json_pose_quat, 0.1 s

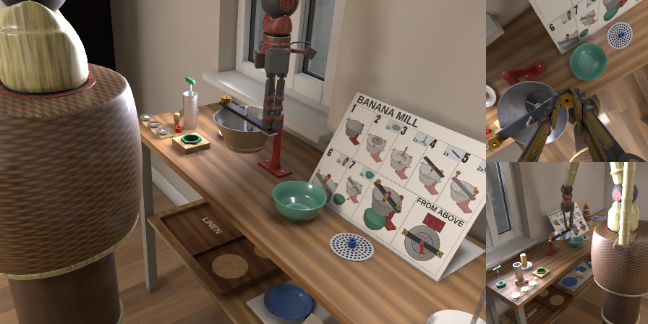R 490 -189 228, 0 0 -100, -62 -78 0, 26. Base. Camera -289 -886 665, 62 62 -48, 73 -69 5
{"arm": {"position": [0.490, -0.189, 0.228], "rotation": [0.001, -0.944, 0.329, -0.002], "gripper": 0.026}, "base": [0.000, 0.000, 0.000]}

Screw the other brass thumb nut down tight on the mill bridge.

{"arm": {"position": [0.490, -0.189, 0.224], "gripper": 0.000}}
